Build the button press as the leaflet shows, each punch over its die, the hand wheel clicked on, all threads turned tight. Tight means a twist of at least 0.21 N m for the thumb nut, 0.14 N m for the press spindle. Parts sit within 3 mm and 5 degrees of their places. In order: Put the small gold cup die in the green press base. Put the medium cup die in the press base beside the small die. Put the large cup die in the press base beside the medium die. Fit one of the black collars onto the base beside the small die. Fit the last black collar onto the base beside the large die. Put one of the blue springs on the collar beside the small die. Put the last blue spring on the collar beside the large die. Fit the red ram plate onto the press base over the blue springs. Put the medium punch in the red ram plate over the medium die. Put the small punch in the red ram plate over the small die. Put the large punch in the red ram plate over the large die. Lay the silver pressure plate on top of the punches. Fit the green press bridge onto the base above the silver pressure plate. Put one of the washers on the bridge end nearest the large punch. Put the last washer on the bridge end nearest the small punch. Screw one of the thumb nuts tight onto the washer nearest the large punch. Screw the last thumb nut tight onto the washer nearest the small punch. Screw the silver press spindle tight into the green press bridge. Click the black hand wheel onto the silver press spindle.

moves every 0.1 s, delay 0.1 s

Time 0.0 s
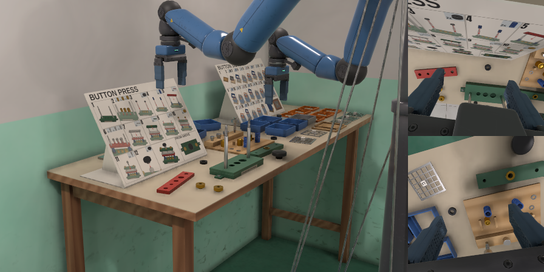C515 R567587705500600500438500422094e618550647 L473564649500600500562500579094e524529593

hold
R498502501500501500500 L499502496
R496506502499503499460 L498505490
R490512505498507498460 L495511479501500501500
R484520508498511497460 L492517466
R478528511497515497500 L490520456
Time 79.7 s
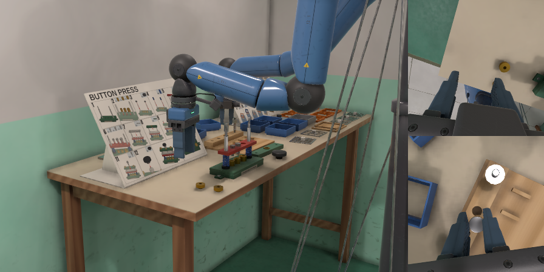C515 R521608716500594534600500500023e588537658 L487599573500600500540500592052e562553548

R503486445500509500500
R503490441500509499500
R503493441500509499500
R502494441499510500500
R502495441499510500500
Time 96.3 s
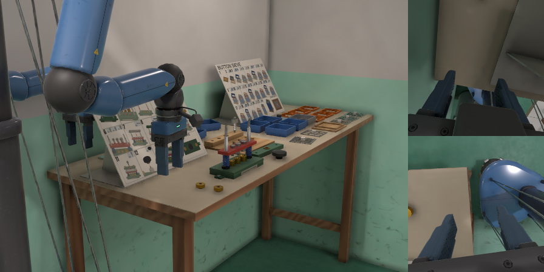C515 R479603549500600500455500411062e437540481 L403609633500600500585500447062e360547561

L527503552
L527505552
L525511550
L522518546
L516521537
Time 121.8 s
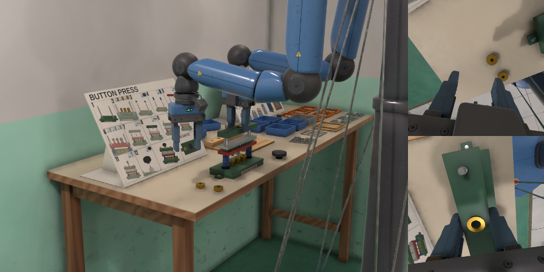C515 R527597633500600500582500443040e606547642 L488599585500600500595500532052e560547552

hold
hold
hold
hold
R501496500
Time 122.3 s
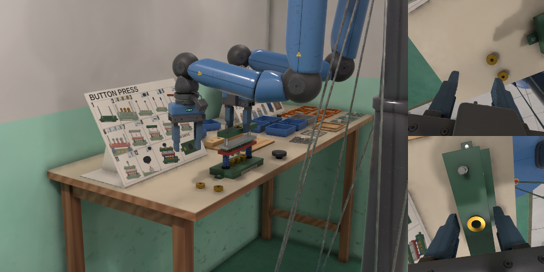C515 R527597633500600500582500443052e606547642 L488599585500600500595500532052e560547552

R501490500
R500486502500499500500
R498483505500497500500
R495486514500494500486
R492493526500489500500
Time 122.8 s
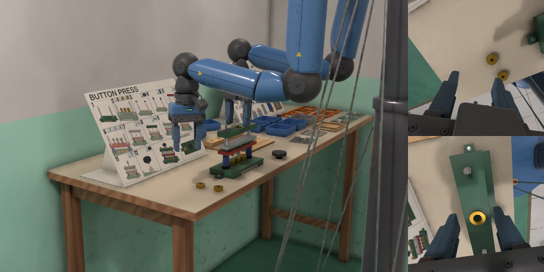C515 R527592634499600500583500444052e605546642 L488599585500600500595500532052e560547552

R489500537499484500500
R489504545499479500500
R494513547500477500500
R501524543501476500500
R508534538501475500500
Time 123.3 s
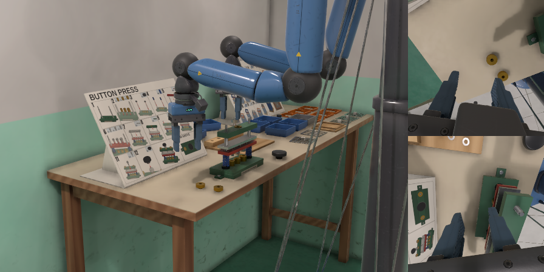C515 R522593655500600498597499474038e600546645 L488599585500600500595500532052e560547552

R513540534501475501500
R514540531502477501500
R513538528502479500500
R511533524501482500500
R508526519501485501500
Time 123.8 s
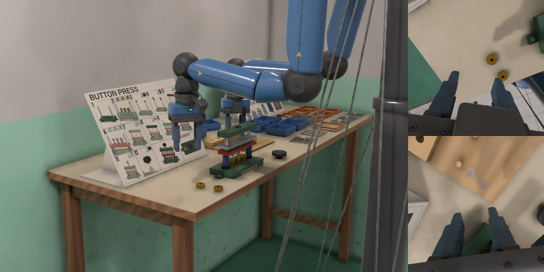C515 R528613673501600499598499519038e602546648 L488599585500600500595500532052e560547552

R506518513501489501500
R505511508501494500500
R503506504501497500500
R501502502
hold
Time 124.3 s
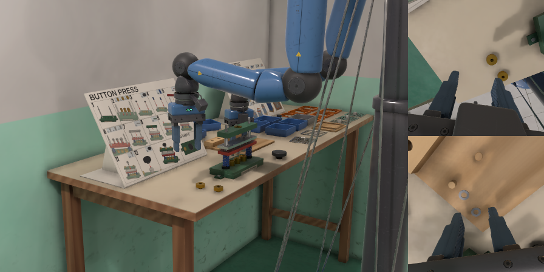C515 R531623680500600500593500537038e602546649 L488599585500600500595500532052e560547552

hold
R500506499
R500511499
R500510500
R500507500500500500470
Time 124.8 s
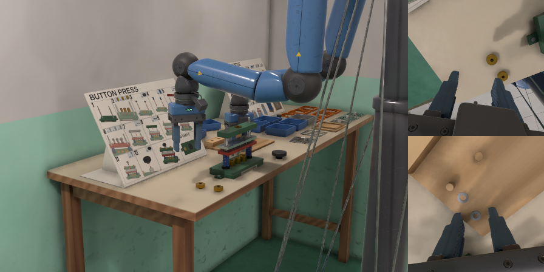C515 R531626680500600500593500537038e602546650 L488599585500600500595500532052e560547552

R500504500
hold
hold
hold
hold
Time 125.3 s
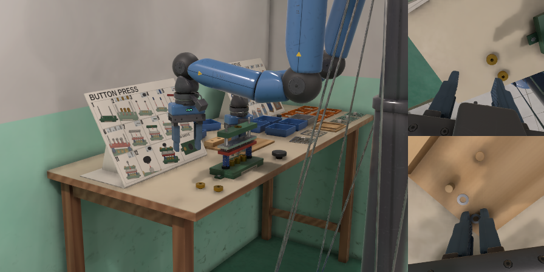C515 R531627680500600500593500537015e601545650 L488599585500600500595500532052e560547552

R500499500
R500493499
R501485497
R502475490500499500500
R502465481
R503458474500499500500
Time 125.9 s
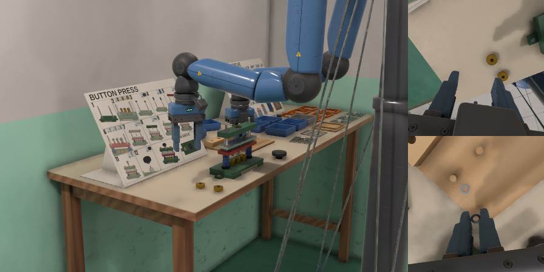C515 R531619677500600501593500538015e604546648 L488599585500600500595500532052e560547552

R504455471
R504454469499498500500
R504455468
R505459466499499499500
R506467466499499499500
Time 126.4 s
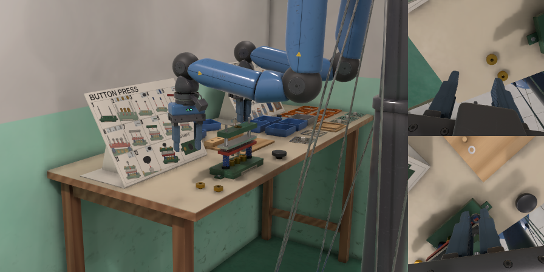C515 R534594660499600501592501540015e611547644 L488599585500600500595500532052e560547552

R508480468499498499500
R509491471
R508498479500499500500
R506501488500499500500
R503501495
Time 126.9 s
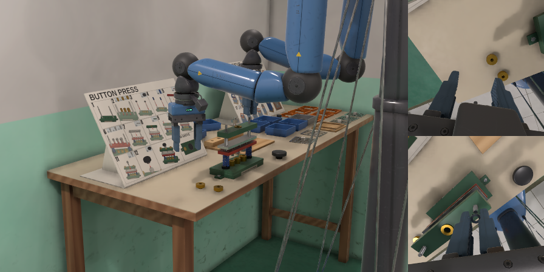C515 R538586646500600501591500542015e615547643 L488599585500600500595500532052e560547552

hold
hold
hold
hold
R498501503
R496503507
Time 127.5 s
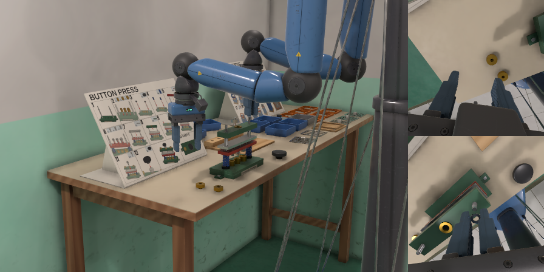C515 R538587645500600500591500542015e616547643 L488599585500600500595500532052e560547552

R497506506
R499509503
R500512501
R500512500
R500510499
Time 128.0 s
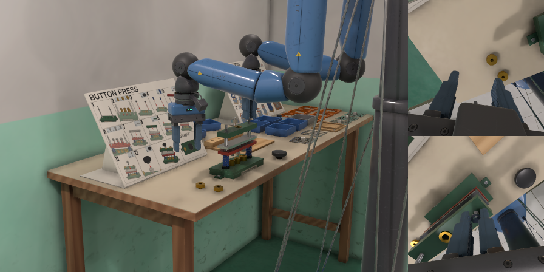C515 R537591647500600500591500542015e615547643 L488599585500600500595500532052e560547552

R500506499
R500503500
hold
hold
R500499500500500500510
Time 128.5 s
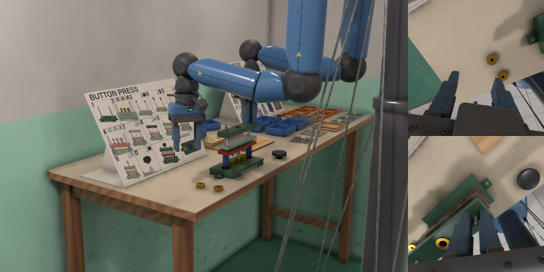C515 R537594647500600500591500542015e616547643 L488599585500600500595500532052e560547552

hold
R500500500
hold
R501499500 L500500499
R501493500 L497502496
R500486500 L493505491
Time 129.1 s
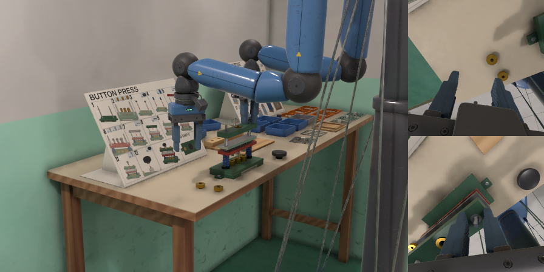C515 R537594647500600500591500542025e616547643 L488599585500600500595500532052e560547552

R499483501 L487510483
R497485504 L482514478
R494497513500499500500 L481514478
R491510522500498500513 L484512480499500501500
R489523532500497500500 L489509486
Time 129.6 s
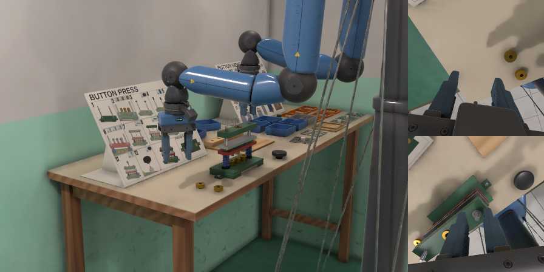C515 R536588650500600500590500543025e613547643 L481605576501600501595499532052e557547553

R488531539500497500500 L493505492
R489537540500497500500
R489539540501496500500 L500500499
R490539538501496500500
R490537536501497501500
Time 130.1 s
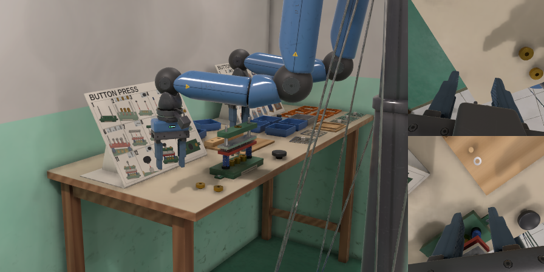C515 R529605670501600500588500548038e605546647 L477608572500600500595500532052e555547553

R491531530501498501500
R493524524500498501500
R496516516500498501500
R498510510501499500500
hold
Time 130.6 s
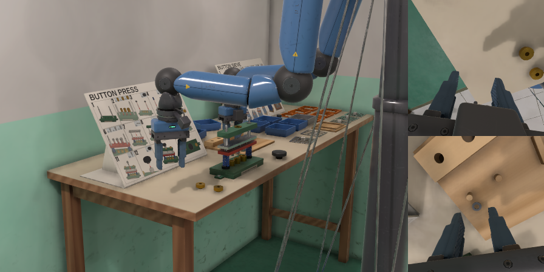C515 R525621685500600499585501552038e596544653 L477608572500600500595500532052e555547553

hold
hold
hold
R500507500
R500513500
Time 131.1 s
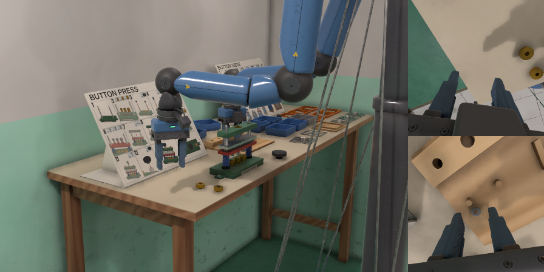C515 R525622686500600500585500553038e595544653 L478608571500600500595500532052e555547553

R500512500
R500508500500500500470
hold
R501501499
hold
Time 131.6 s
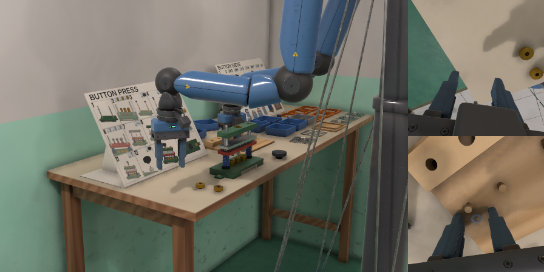C515 R525627687500600500585500553031e593543654 L478608571500600500595500532052e555547553

hold
hold
R500499500
R500493499
R500486496
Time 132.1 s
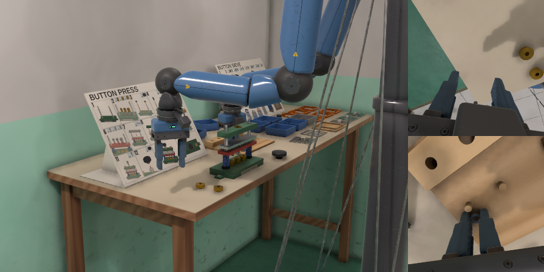C515 R525627686500600500585500553015e594543654 L478608571500600500595500532052e555547553

R498479486500499500500
R495473474
R494469463500499500500
R493467457
R492467455499498500500
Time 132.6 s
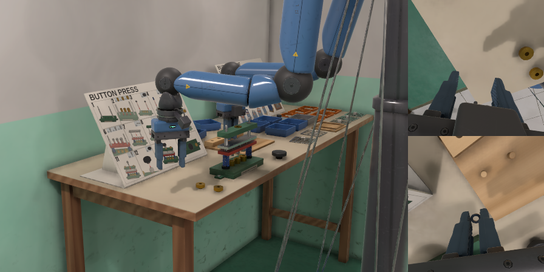C515 R523613673500600501584500554015e598545650 L478608571500600500595500532052e555547553

R492467454
R493467453499499500500
R494468453499499499500
R494470452500498499500
R495473450
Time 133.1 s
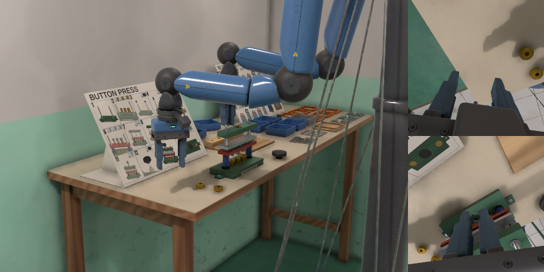C515 R519595648500600500583500556015e599545644 L478608571500600499595500532052e555547553

R497478449499499500500
R499484450
R500492457
R500498466
R501501477
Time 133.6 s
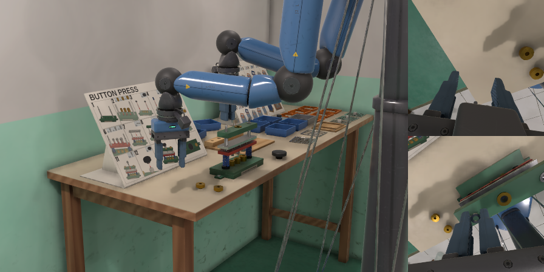C515 R518586622500600500582500557015e595544639 L478608571500600500595500532052e555547553

R501501486
R500500493500499500500
hold
R500500500
hold
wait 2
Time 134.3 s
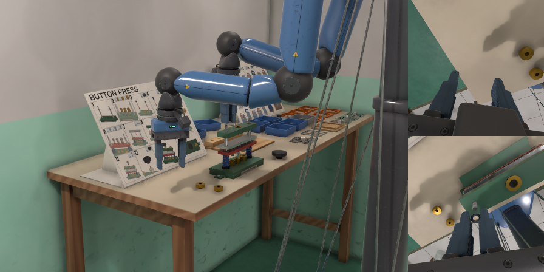C515 R519586617500600500582500558015e594544637 L478608571500600500595500532052e555547553

R498501504
R496504506
R496507505
R498509503
R500511501
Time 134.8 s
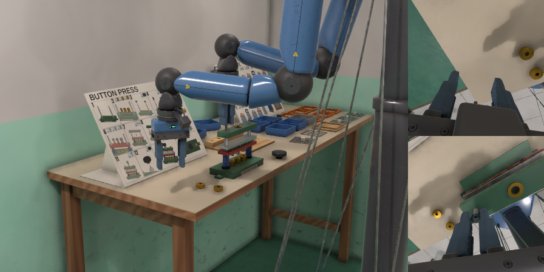C515 R517589619500600500582500558015e593544637 L478608571500600500595500532052e555547553

R500513500
R500510499
R500506499
hold
hold
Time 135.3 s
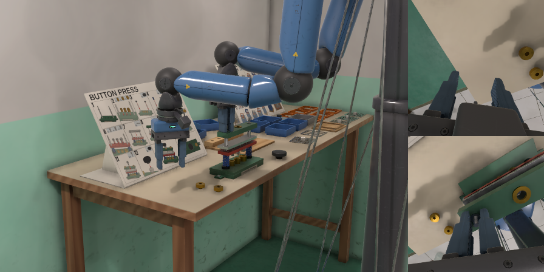C515 R517594619500600500582500558015e594544637 L478608571500600500595500532052e555547553

hold
R500500500500500500510
hold
hold
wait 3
R500496500 L502500501500499500500
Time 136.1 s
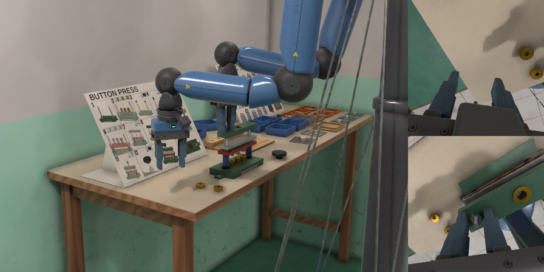C515 R517594619500600500582500558025e594544637 L478608571500600500595500532052e555547553

R500490500 L507501502500496500500
R501484501499501500500 L515503505500491500497
R503482504499502500500 L525506509500485500500
R506485512498505499500 L536508512500479500500
R512490523497511498500 L544510514501474500500
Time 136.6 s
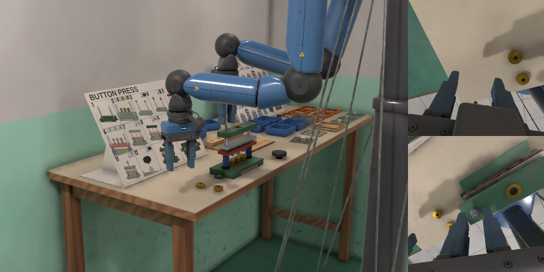C515 R518587620500600499583500556025e594544638 L486610575500600499587500549048e561547552

R517495534495517497500 L545512515501473500500
R521498543492521496500 L540514514500475500500
R523500548491524496500 L531516511500479500500
R524502549491526497500 L522518507501483500500
R524506548491526498500 L514515505501487499500
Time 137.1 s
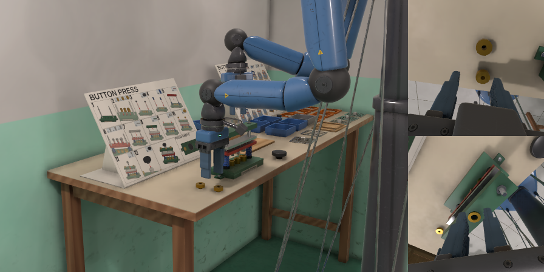C515 R528585642503599484598500521025e603546644 L507618582499600499557501582049e575545543

R524510547491527500500 L509510503501492499500
R524515545491528501500 L504505502501496500500
R524519544491528501500 L502502500
R524522544492528502500
R523524544492529503500
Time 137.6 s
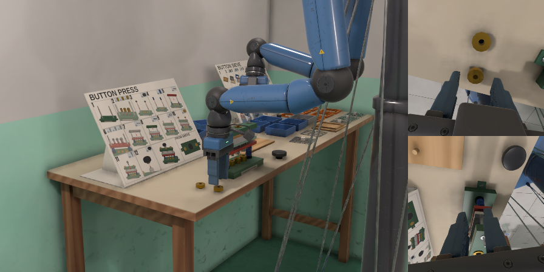C515 R542593668489594467595500468025e615547645 L511622583500600500547500588049e577545541

R521524542493527504500
R519522538495525504500
R516519532496521504500
R513515525497516503500
R509511519498512502500
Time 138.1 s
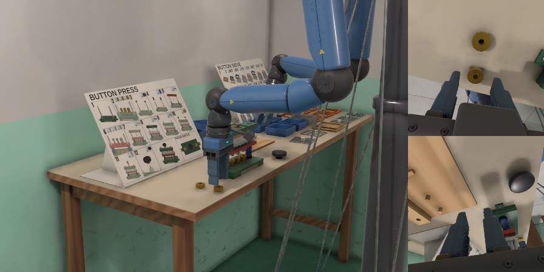C515 R553604688466588466570500429025e618547642 L511622583500600500547500588049e577545541

R506507512499508501500
R503504507500504501500
hold
hold
hold
L500504500
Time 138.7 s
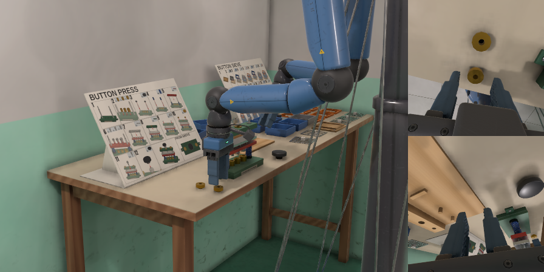C515 R555607693460586468562500422025e618547642 L510622583500600500547500588049e577545541

L500509500
L500511500
L500512500
L500509500
L500505500499500500468
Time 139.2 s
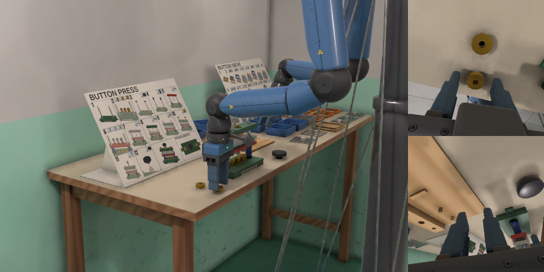C515 R555607693461586468563500422025e618547642 L510627583500600500547500588049e576545542

L500502500
L500501500
hold
hold
hold
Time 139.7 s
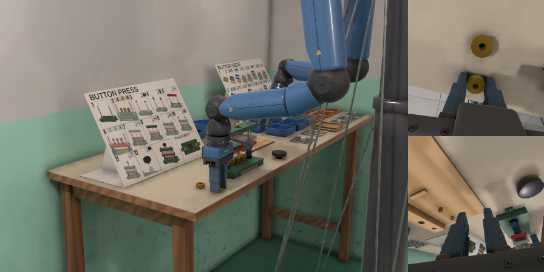C515 R555607693461586468563500422025e618547642 L510628583500600499547501588027e575545542

L500498500
L501492501500499500500
L503486503500496500500
L508479509500488500500
L514474518501479500500
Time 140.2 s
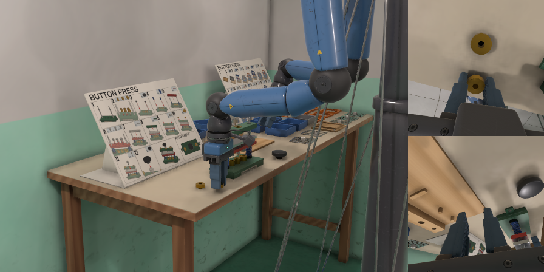C515 R555607693461586468563500422025e618547642 L511625583500600499545501589026e576545542

L521471526501471500500
L525468530500465500500
L526467534500463499500
L527468536501462499500
L526468538501461499500
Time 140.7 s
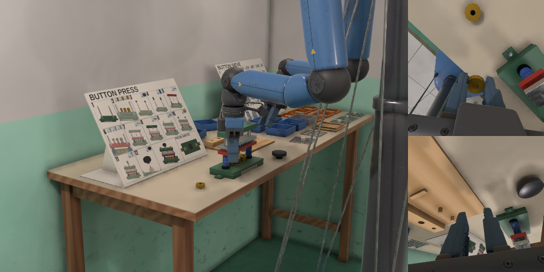C515 R555607693461586468563500422025e618547642 L522609598499600499490500599026e572545535

L525469540500461499500
L522471544500460499500
L517474550501459500500
L512478552500460500500
L507484549500464499500
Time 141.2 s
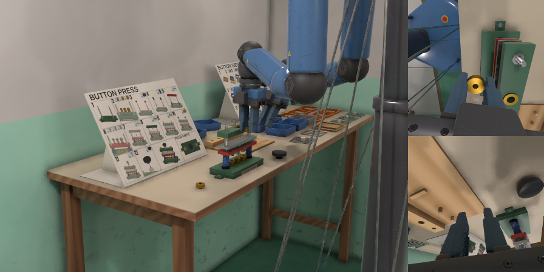C515 R555607693461586468563500422025e618547642 L535592621499600500424499565026e561547547

L503488544501470499500
L501491535501477500500
L500494525501483500500
L500496516500489500500
L500497509500494500500
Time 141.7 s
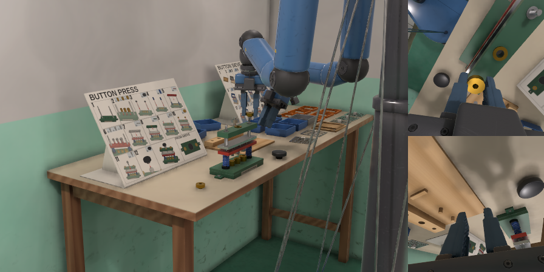C515 R555607693461586468563500422025e618547642 L537586643500600500402500518026e555546567

L500499504
hold
hold
hold
L500500501
L500501504
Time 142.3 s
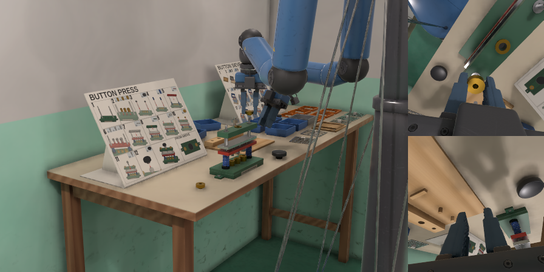C515 R555607693461586468563500422025e618547642 L537586645500600500401500512026e555546570

L500502505
L500503504
L500504502
L500505501
L500505500
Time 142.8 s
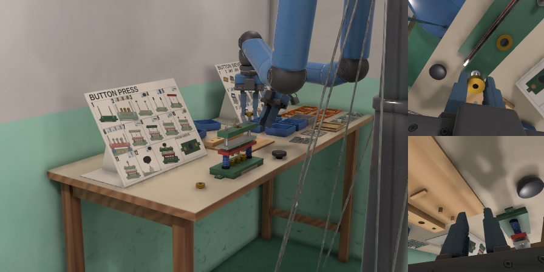C515 R555607693461586468563500422025e618547642 L537588647500600500401500512026e554545571

L500505500
L500505500
L500505500
L500506500
L500505500
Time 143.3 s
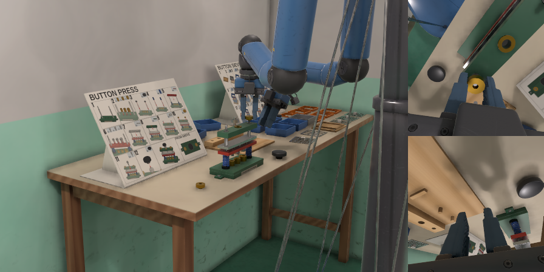C515 R555607693461586468563500422025e618547642 L537591647500600500401500512026e554545571

L500502500
hold
hold
L500501500500524500500
L500501500500549500500
L500501500500557500500
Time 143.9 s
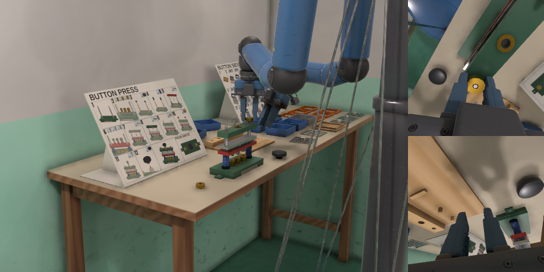C515 R555607693461586468563500422025e618547642 L537592647500600500404500527026e555545571

L500501500500557500500
L500501500500557500500
L500501500500557500500
L500501500500558500500
L500501500500558499500
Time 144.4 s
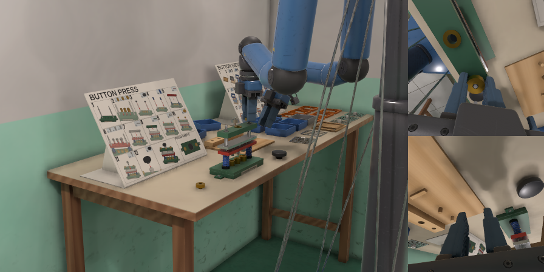C515 R555607693461586468563500422025e618547642 L537592647499600500479500598026e555545571

L500501500500557499500
L500501499500557500500
L500501499500558500500
L500501499500558500500
L500501499500557500500
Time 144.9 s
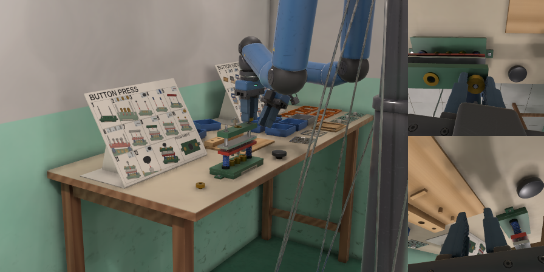C515 R555607693461586468563500422025e618547642 L537592648500600500578500563026e555545571

L500501499500557500500
L499501499500556500500
L499501499500556500500
L499501499500557500500
L499501499499557500500
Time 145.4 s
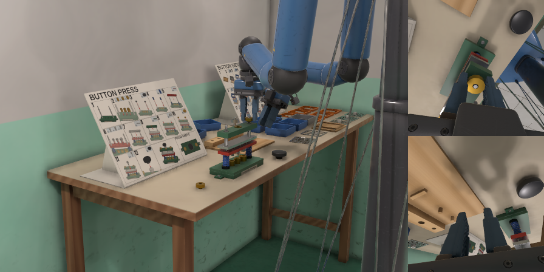C515 R555607693461586468563500422025e618547642 L537592648500600500592500460026e555545570

L499501499500557500500
L499501500500556500500
R500500500 L499501500500556501500
L499501500500557501500
L499501500500557500500
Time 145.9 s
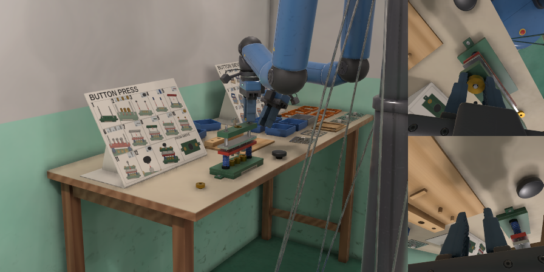C515 R555607693461586468563500422025e618547642 L537592647500600500506500400026e555545571

L499501500500557500500
L499501500500556500500
L499501500500553500510
L499501500500533500500
L499501500500512500500
